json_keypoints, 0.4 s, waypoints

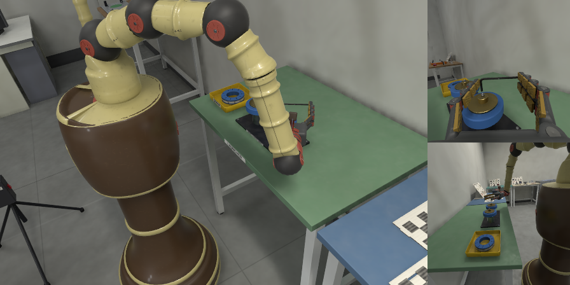R 619 -136 162, 44 90 0, 90 -44 1, 93. Base. Camera 220 -1014 782, 9 78 -62, 97 -20 -11
{"arm": {"points": [566.0, -244.0, 161.2, 568.6, -111.3, 161.1, 670.2, -161.7, 162.1]}, "base": [0.0, 0.0, 0.000]}

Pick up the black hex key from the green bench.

{"arm": {"points": [566.6, -242.4, 156.1, 573.5, -111.9, 155.8, 666.4, -158.0, 156.8]}}
